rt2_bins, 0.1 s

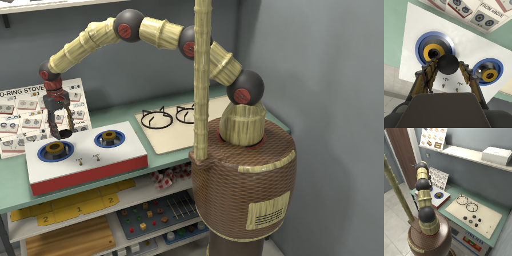R 518 586 174, -1 -1 -100, 42 -91 1, 62. Base. Camera -943 639 1079, 76 -34 -55, -40 -92 1

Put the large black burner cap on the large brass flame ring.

0 128 137 125 128 128 128 154 128 128 128
